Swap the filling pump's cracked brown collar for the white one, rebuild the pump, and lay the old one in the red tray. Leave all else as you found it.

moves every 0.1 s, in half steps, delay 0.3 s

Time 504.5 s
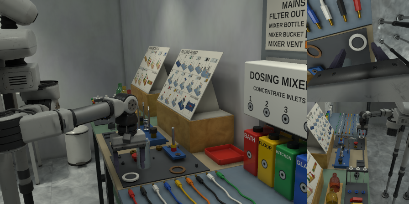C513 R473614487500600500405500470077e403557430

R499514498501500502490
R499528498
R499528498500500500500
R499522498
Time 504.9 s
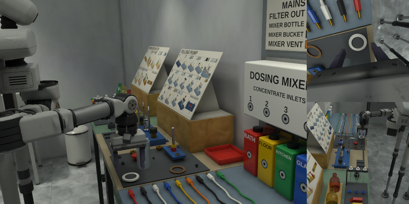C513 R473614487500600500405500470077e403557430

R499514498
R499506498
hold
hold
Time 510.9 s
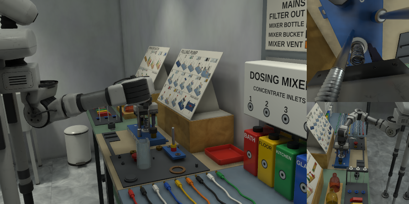C513 R485616598500600500405500470057e480548508

hold
hold
hold
hold
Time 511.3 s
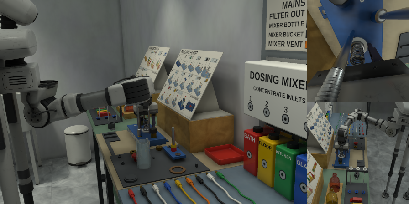C513 R485616598500600500405500470057e480548508

hold
R500490500
R500468500
R500434500
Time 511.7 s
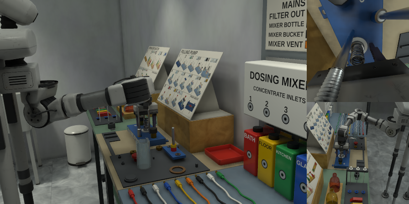C513 R485616597500600500405500470067e480548508

R500406500
R500388500
R500380500
R500388500
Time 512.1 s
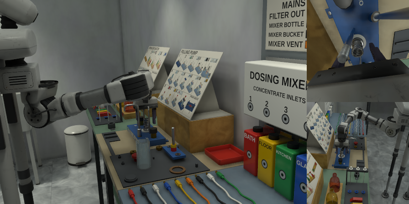C513 R485606598500600500405500470067e479545508

R499404498
R498424484500500500505
R499442462
R500464441
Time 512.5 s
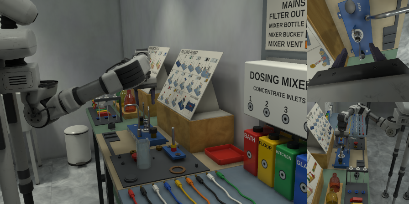C513 R485582597500600500404500470067e476534508

R501486421498500501500
R499500403
R500506387
R499512379
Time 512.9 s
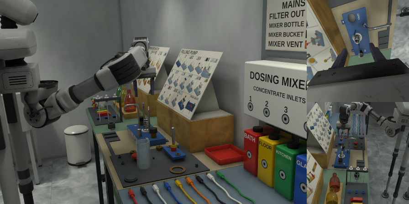C513 R485571588500600501404500470072e472528502

R498518377
R498526377
R499534379
R498538382e432536405
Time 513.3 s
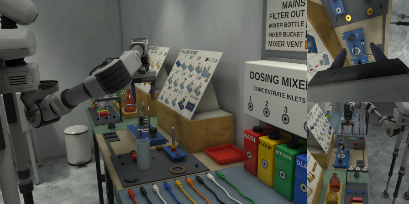C513 R485572563500600500404501470072e466531480

R496538382e416514413
R497538386e413514423
R498536393
R499536407e428524447
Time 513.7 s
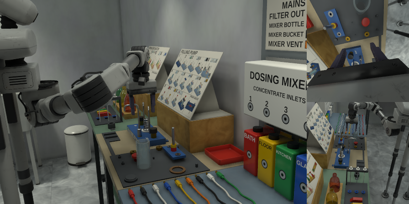C513 R484579537500600501404501470072e453539458

R500536428e434496464
R498536454e456496478
R499538475e481512488
R500532489e494514494
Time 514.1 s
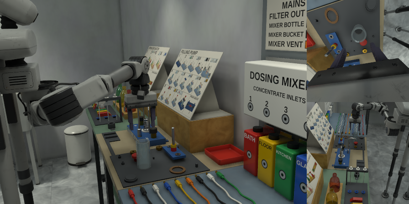C513 R484587515500600501404500470072e435544443

R499516498
hold
hold
hold
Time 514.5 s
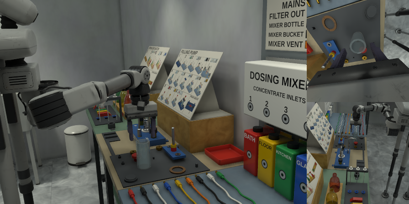C513 R484595510500600500405500470072e429545439

hold
hold
hold
R500520500500500500490
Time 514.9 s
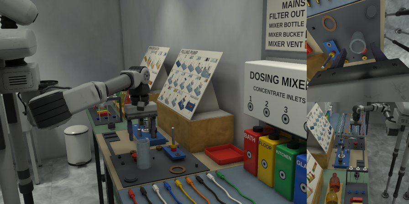C513 R484595510500600500404500470072e429545439

R499538498
R499542498
R500534500
R500520500
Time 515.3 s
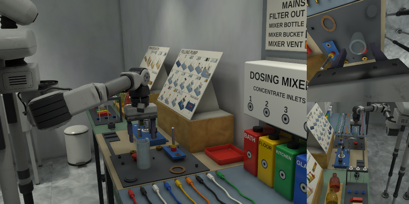C513 R484597510500600500404500470071e429546439

R500508500500500500484
hold
R500502500
hold
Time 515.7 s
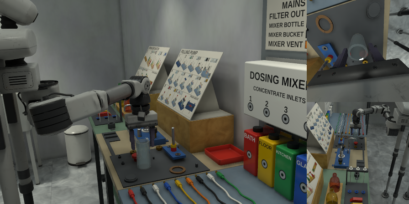C513 R484603510500600500404500470055e429549439

R500502500500500500492
hold
hold
R500486500
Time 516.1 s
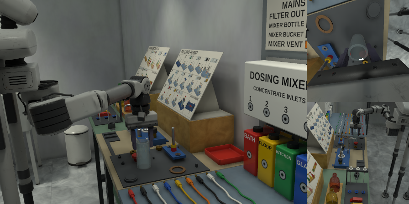C513 R484603510500600500404500470051e429549439

R501466502
R502440506
R504420516
R506416540
